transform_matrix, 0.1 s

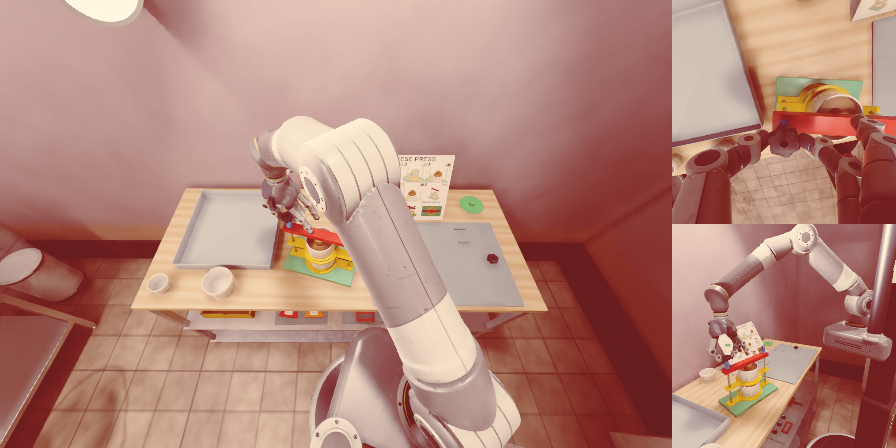R 438 511 282, 0 0 -100, 5 -100 0, 34, tips 0 -30 175, 30 95 176, 0 28 177, -30 95 176. Base. Head 19 55. Camera 8 181 980, 54 19 -82, 33 -94 0
matrix: 0.999 0.049 -0.004 0.438 0.049 -0.999 0.002 0.511 -0.004 -0.002 -1.000 0.282; gripper: 0.034; thumb: 0.000 -0.030 0.175; index: 0.030 0.095 0.176; middle: 0.000 0.028 0.177; ring: -0.030 0.095 0.176
base: 0.000 0.000 0.000
head: 0.339 0.966

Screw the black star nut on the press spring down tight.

matrix: 0.923 -0.386 -0.002 0.438 -0.386 -0.923 -0.005 0.511 0.000 0.006 -1.000 0.283; gripper: 0.019; thumb: 0.000 -0.008 0.167; middle: 0.000 -0.006 0.163
